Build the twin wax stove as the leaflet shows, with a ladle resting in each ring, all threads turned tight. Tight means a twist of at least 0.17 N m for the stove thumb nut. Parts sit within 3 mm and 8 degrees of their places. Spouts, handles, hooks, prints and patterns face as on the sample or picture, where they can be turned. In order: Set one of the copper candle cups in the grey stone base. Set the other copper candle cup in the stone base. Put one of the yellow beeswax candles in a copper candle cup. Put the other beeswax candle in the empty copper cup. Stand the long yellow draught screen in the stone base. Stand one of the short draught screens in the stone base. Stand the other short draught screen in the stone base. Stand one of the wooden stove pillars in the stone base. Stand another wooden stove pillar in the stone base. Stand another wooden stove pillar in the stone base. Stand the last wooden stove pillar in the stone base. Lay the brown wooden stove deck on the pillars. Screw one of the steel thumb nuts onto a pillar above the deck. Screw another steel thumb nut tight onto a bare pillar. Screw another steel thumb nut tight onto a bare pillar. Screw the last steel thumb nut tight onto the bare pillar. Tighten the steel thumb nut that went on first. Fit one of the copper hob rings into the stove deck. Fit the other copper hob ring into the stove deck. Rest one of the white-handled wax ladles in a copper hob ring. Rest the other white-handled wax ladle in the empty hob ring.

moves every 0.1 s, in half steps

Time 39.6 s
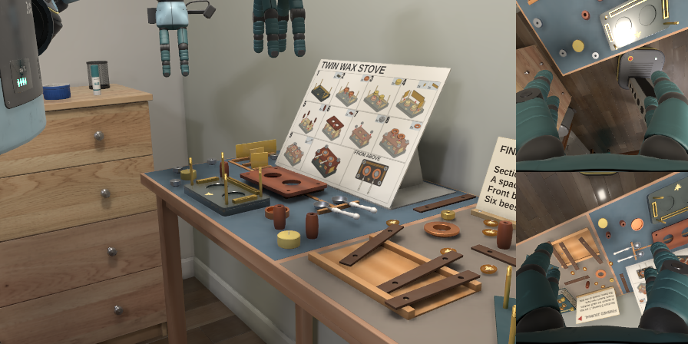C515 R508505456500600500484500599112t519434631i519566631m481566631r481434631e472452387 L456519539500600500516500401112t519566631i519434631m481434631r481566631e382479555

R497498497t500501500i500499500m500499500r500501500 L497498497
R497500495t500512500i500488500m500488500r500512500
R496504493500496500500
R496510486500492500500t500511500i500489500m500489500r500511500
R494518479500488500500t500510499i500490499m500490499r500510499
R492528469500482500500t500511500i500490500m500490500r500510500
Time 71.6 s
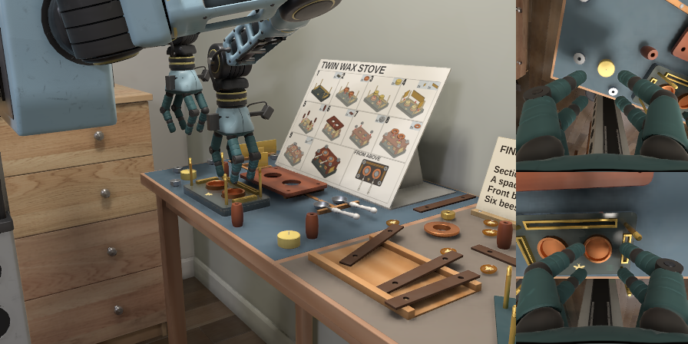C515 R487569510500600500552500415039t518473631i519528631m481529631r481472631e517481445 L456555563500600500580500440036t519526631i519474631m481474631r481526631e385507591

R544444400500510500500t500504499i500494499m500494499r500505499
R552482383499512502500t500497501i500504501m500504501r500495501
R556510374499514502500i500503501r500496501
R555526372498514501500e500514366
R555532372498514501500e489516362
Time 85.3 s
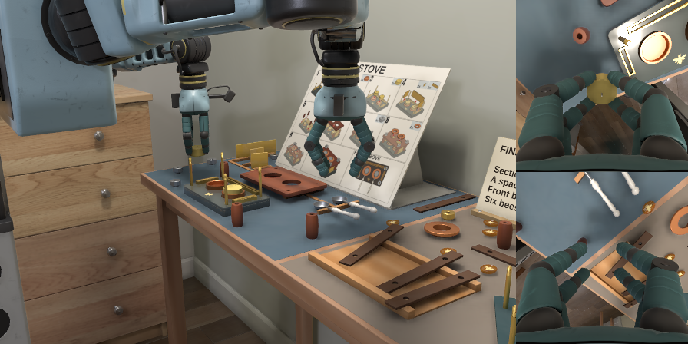C515 R533555466500600500598500481033t519475631i519525631m481524631r481476631e514486393 L464564546500600501508501400013t519514630i519485630m481485630r481515630e401515588

L531476446500586500500
L531476446498586501500
L529474447498586501500
L529476445500586500500
L529482447500586500500
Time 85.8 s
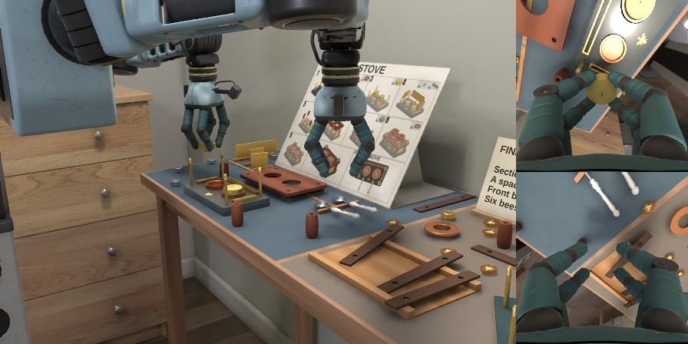C515 R533555466500600500598500480033t519475631i519525631m481524631r481476631e514486393 L472558534500600501443501418013t519514630i519485630m481485630r481515630e414513585

L526508450500580500500
L524536457500572500500
L515554471500548500500
L506556484500528500500
L500538494
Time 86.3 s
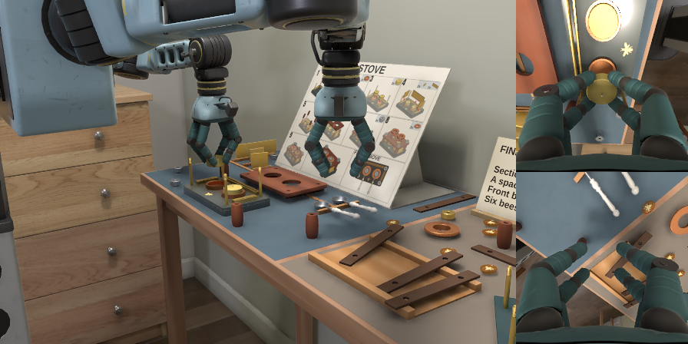C515 R533555466500600500598500481033t519475631i519525631m481524631r481476631e514486393 L476566527499600501415500447013t519514630i519485630m481485630r481515630e422516581

hold
hold
L496500501499498498500
hold
hold
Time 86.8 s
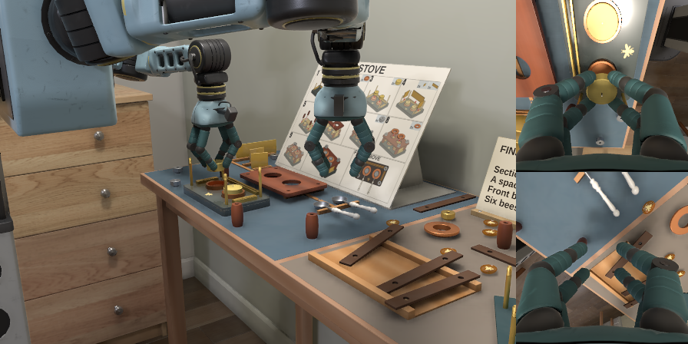C515 R533555466500600500598500480033t519475631i519525631m481524631r481476631e514486393 L476567526500600501415500447013t519514630i519485630m481485630r481515630e422516581

L498500501
L498506501
L499514498
L499528498
L499538496
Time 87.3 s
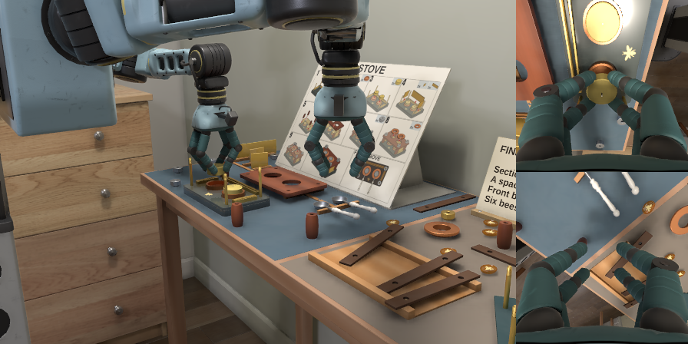C515 R533555466500600500598500480033t519475631i519525631m481524631r481476631e514486393 L476570526500600500415500447013t519514630i519485630m481485630r481515630e422517580

L499542498
L498534499
L498522501t500497499i500506498m500507498r500493498
Lt500499500i500499500m500499500r500499500
Lt500502500i500498500m500498500r500502500
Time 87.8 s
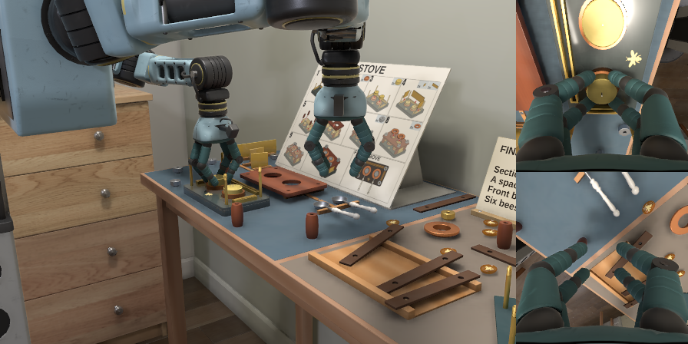C515 R533555466500600500598500481033t519475631i519525631m481524631r481476631e514486393 L476576526500600500415501447015t519515630i519484630m481484631r481516630e421520580

Lt500504500i500496500m500496500r500504500
Lt500508500i500494500m500494500r500508500
Lt500510500i500492500m500492500r500509500
Lt500510501i500494500r500510501
Lt500504501i500497501m500497501r500504501
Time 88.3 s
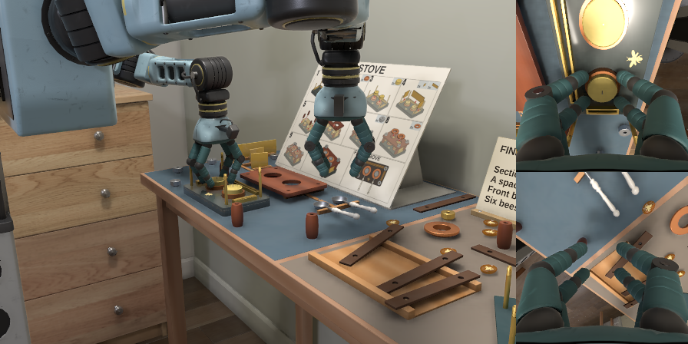C515 R533555466500600500598500481033t519475631i519525631m481524631r481476631e514486393 L476576526500600500415500447033t519525630i519476630m481476631r481525631e421520580

Lt500500501r500500501
hold
Lm500501500
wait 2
L498482499
L498462501
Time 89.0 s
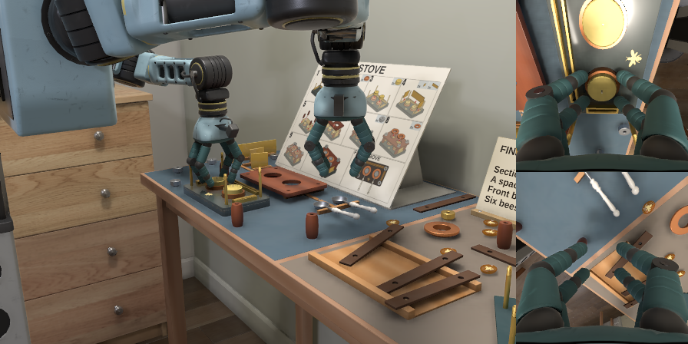C515 R533555466500600500598500480033t519475631i519525631m481524631r481476631e514486393 L476576526500600500415500447032t519524631i519476631m481476631r481524631e421520580

L501426510500494500500
L505404528500486500500t500495500i500506500m500506500r500494500
L511406559500470500500
L520430592500454500500t500495500
L525466618500440500500t500495500i500506500m500505500r500494500
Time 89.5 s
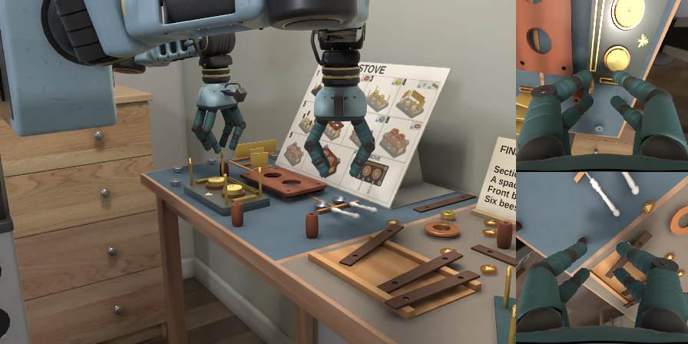C515 R533555466500600500598500480033t519475631i519525631m481524631r481476631e514486393 L479559536500600500427501432022t519519631i519481631m481481631r481519631e420513583

L528496631500432500500t500497499i500504499m500504499r500496499
L529514635500430500500t500494498i500509497m500509497r500491497
L530520637500430500500t500498499i500503499m500503499r500497499
L530522637502430499500t500495499i500507498m500507498r500493498
L530524637502430499500t500501501i500500501m500500501r500501501
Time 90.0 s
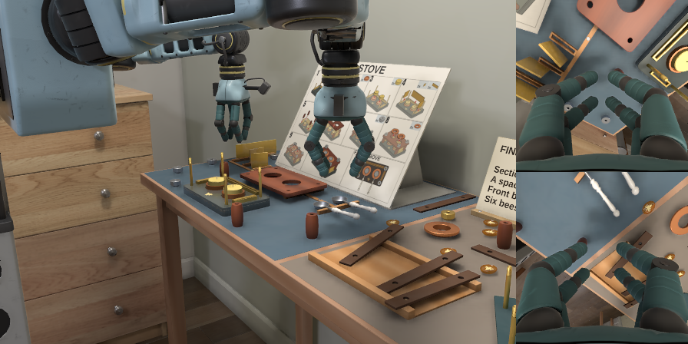C515 R533555466500600500598500480033t519475631i519525631m481524631r481476631e514486393 L485561564500600499468499405009t519513630i519489630m481488629r481511629e412511587

L530524637502430499500t500497500i500505499m500505499r500495499
L532524636502430499500t500502502i500496502m500496502r500504502
L532522636502428499500t500501501
L532522636504430499500
L530522631504432499500
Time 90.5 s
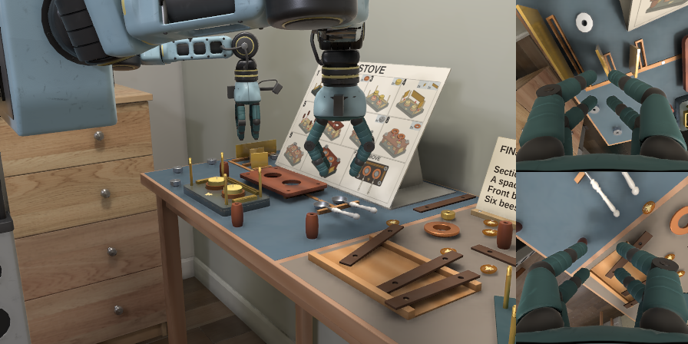C515 R533555466500600500598500481033t519475631i519525631m481524631r481476631e514486393 L492566593499600499519499402013t519515631i519486631m481486631r481514631e415511586

L528520621503436497500
L521516596503450497500i500499500
L516510568503464497500
L507506535502480499500
hold
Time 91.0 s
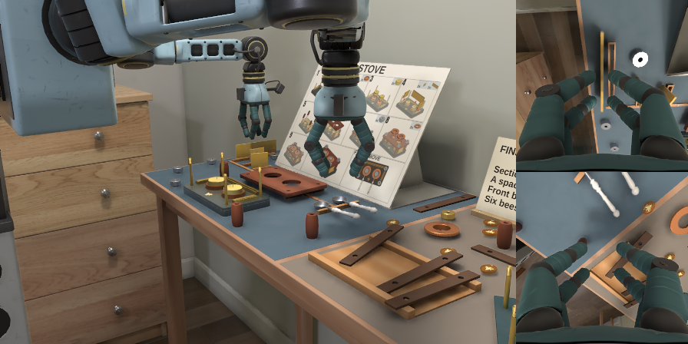C515 R533555466500600500598500481033t519475631i519525631m481524631r481476631e514486393 L496569610500600499547499412014t519515631i519485631m481485631r481515631e424509582

hold
hold
hold
L498516501502502499500
L499532498
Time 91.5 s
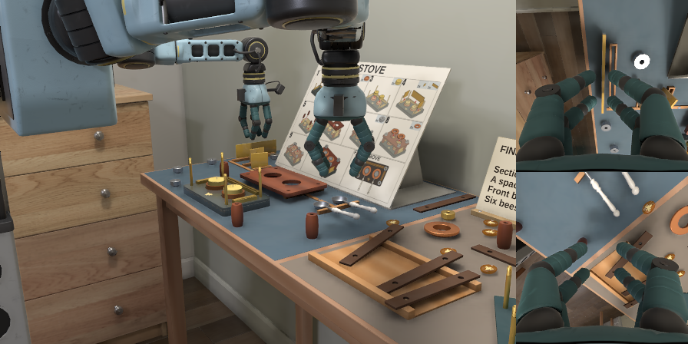C515 R533555466500600500598500480033t519475631i519525631m481524631r481476631e514486393 L496570610500600500547500412014t519515631i519485631m481485631r481515631e425509581

L499542498
L499540498502500499500
L496528499
hold
hold
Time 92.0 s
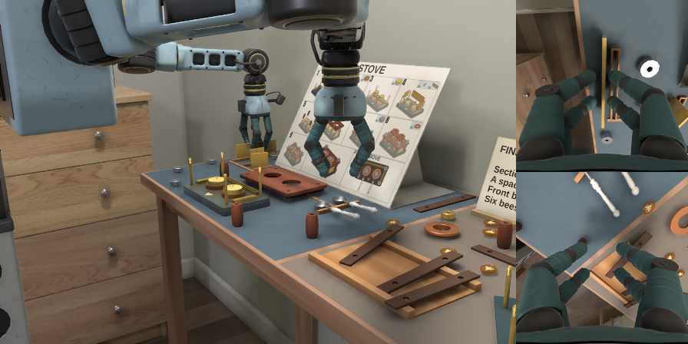C515 R533555466500600500598500481033t519475631i519525631m481524631r481476631e514486393 L496577610500600501547501412014t519515631i519485631m481485631r481515631e426512580

L498498499t500494500i500506500m500506500r500494500
hold
hold
Lt500494500i500506500m500506500r500494500
Lt500495500i500506500m500506500r500494500
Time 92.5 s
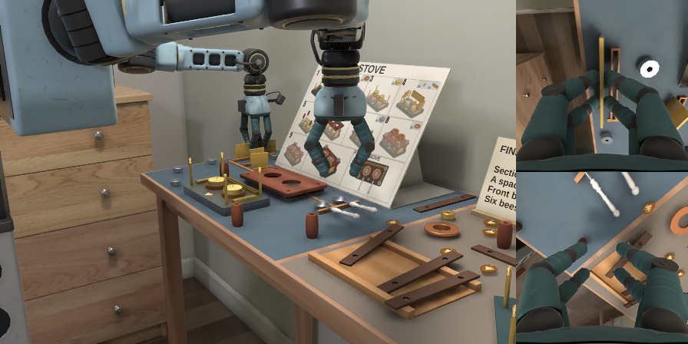C515 R533555466500600500598500480033t519475631i519525631m481524631r481476631e514486393 L497576610500600501547501412001t519508632i519491632m481491632r481509632e426512580

Lt500498499i500502499m500502499r500498499
Lt500495496i500509495m500509495r500491495
Lt500490494i500516491m500516491r500484491
Lt500487493i500520489m500520489r500480489
Lr500481490
Li500518490
Lt500489495
hold
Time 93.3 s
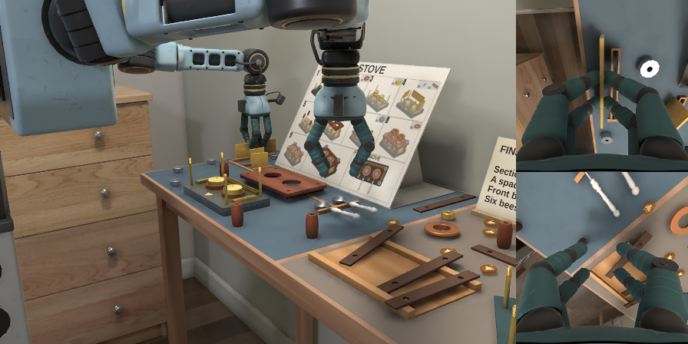C515 R533555466500600500598500480033t519475631i519525631m481524631r481476631e514486393 L497577610500600501547501412000t519507630i519493631m481493631r481507631e426512580

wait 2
L495482497
L496464493500502500500
L493444467500516500500
L492436436500532500500
L489434404500548500500
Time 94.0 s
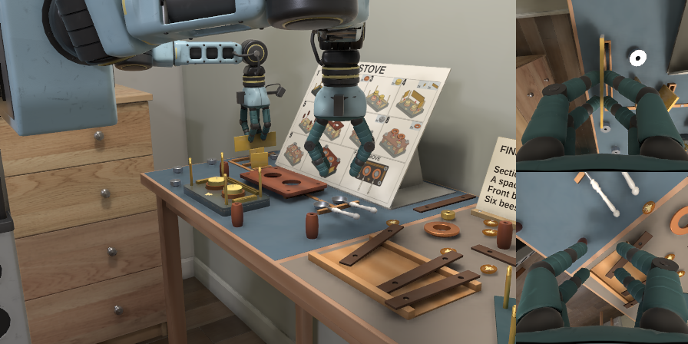C515 R533555466500600500598500481033t519475631i519525631m481524631r481476631e514486393 L496569606500600501541501409000t519507630i519493631m481493631r481507631e422510583

L489438385500556500500
L488440377498562501500
L489442373499562502500
L487444373499564502500
L487444371499564502500
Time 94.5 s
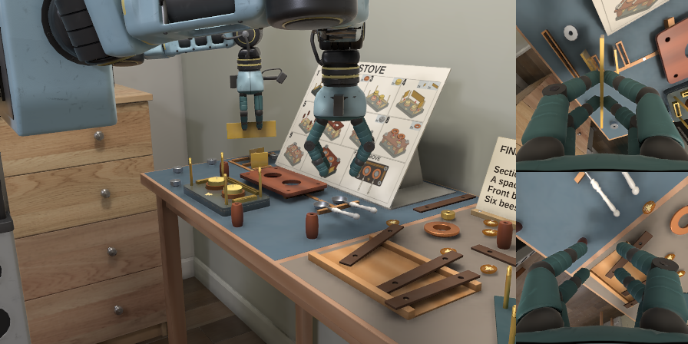C515 R533555466500600500598500480033t519475631i519525631m481524631r481476631e514486393 L494557581501600502500502400000t519507630i519493631m481493631r481507631e417508585

L487444371499564502500
L489442371499564502500
L489442371498564501500
L489442373498564501500e541476483
L487444371498564501500e548462479
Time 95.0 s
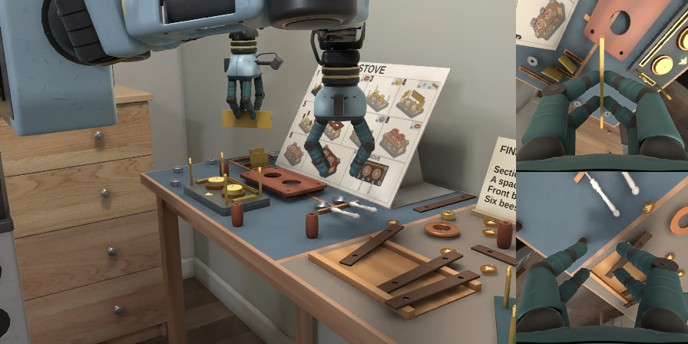C515 R533555466500600500598500480033t519475631i519525631m481524631r481476631e514486393 L492545555501600501456502410000t519507630i519493631m481493631r481507631e422505584

L489446371499564502500e552450476
L486466369499566502500e553458472
L487492373499564502500
L489542395498554501500
L492582423498538501500
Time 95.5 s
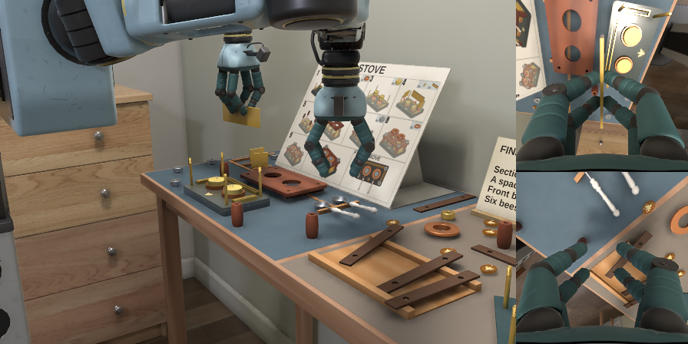C515 R533555466500600500598500480033t519475631i519525631m481524631r481476631e514486393 L490541529500600502421501439000t519507630i519493631m481493631r481507631e433498578

L495614458498522501500
L495620481
L497604495
L496576501
L496542501
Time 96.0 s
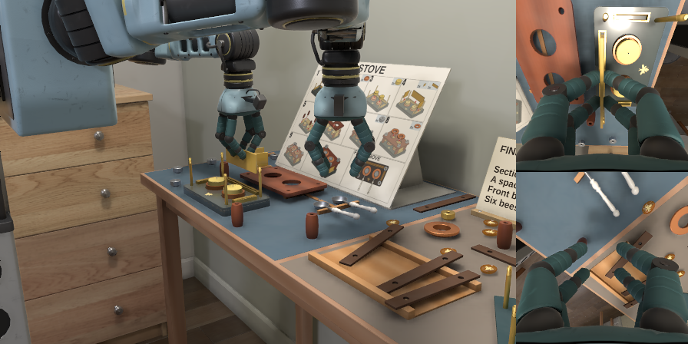C515 R533555466500600500598500481033t519475631i519525631m481524631r481476631e514486393 L490563524500600501415500447000t519507630i519493631m481493631r481507631e434508575

hold
hold
L498500501
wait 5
L499500502
hold
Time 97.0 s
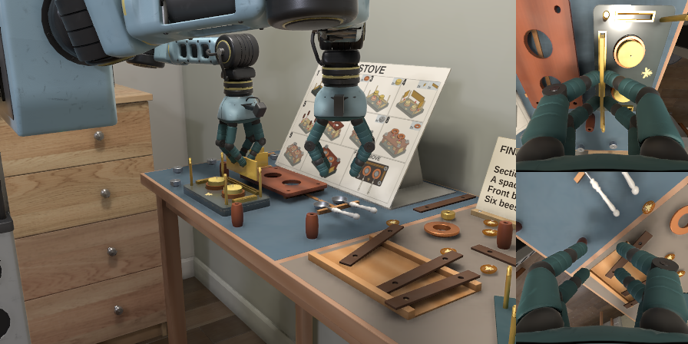C515 R533555466500600500598500480033t519475631i519525631m481524631r481476631e514486393 L490565524500600501415500447000t519507630i519493631m481493631r481507631e433509575

hold
hold
L496506501502500501500
L496514501504500501500
L498522499505498503500
L498522499505498503500
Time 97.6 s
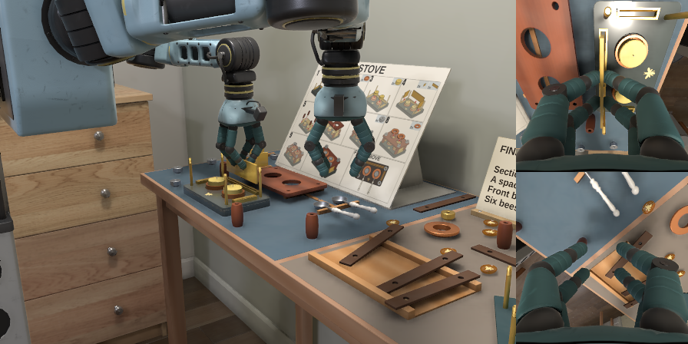C515 R533555466500600500598500480033t519475631i519525631m481524631r481476631e514486393 L490567524499600502416501446000t519507630i519493631m481493631r481507631e434510575

L498520499
L498516501
L498510501502500499500
L498506501
L499502498
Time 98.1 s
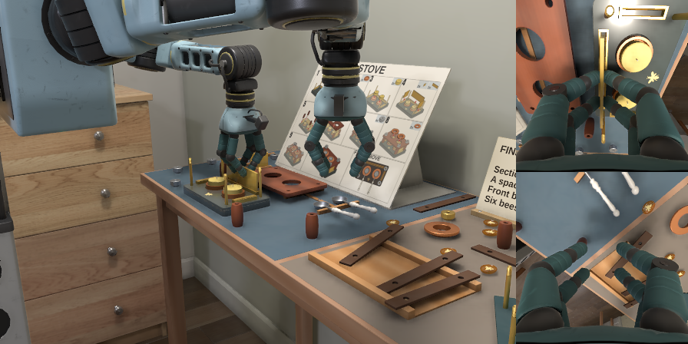C515 R533555466500600500598500481033t519475631i519525631m481524631r481476631e514486393 L490571524498600504416501446000t519507630i519493630m481493631r481507631e435511574

L501500496
hold
L501498496
L499500498498500499500
L498502501495500497500
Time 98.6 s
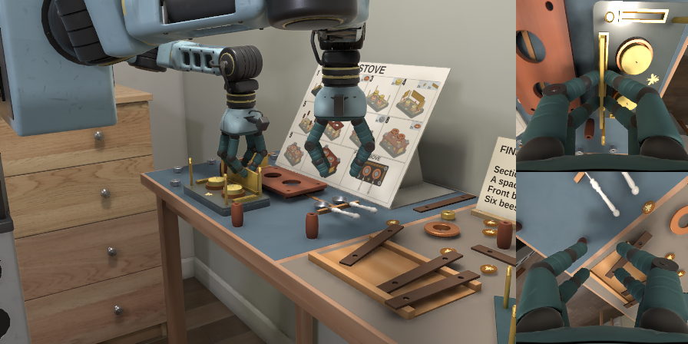C515 R533555466500600500598500480033t519475631i519525631m481524631r481476631e514486393 L490571523498600504416501446000t519507630i519493630m481493631r481507631e435511573

L494504502495500495500
L495506503495500495500
L495506503
L495506503
hold
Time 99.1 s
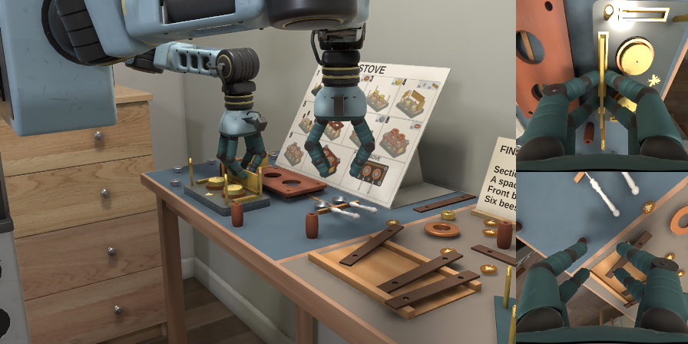C515 R533555466500600500598500480033t519475631i519525631m481524631r481476631e514486393 L490572524500600501416501446000t519507630i519493630m481493631r481507631e433512575

hold
Lt500490495i500517491m500519489r500481489
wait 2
L498498501t500495498i500509496m500510495r500490495
Lt500500501i500500499m500500501r500500501
L498496501t500502500i500498500m500498500r500502500
Lt500504500i500496500m500496500r500504500
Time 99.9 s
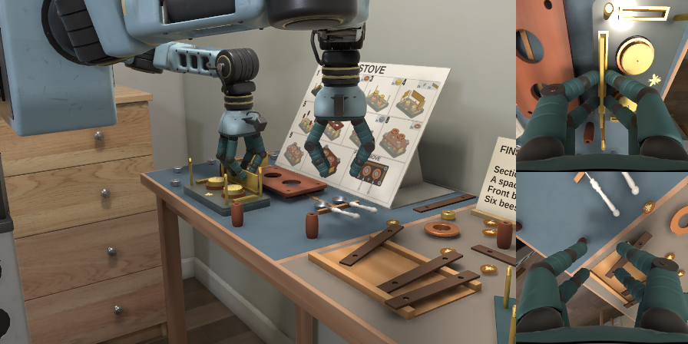C515 R533555466500600500598500480033t519475631i519525631m481524631r481476631e514486393 L490572524500600501416501446003t519509631i519490631m481491632r481509631e433512575

L498496499t500507499i500494500m500493499r500507499
L498492499i500494500
L496480499t500504500i500496500
L497464505500496500500m500498500r500502500
L500446523500486500500
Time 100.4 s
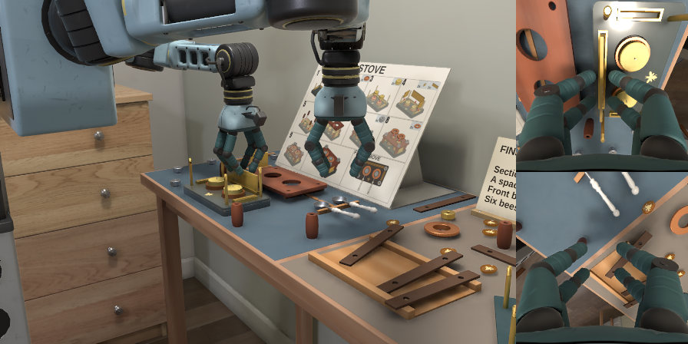C515 R533555466500600500598500481033t519475631i519525631m481524631r481476631e514486393 L490568524500600501417501445014t519515631i519485631m481485631r481515631e433511575

L503436545500470500500
L505452575500450500500
L507480599498434501500
L509502615500424500500
L511512619500420500500
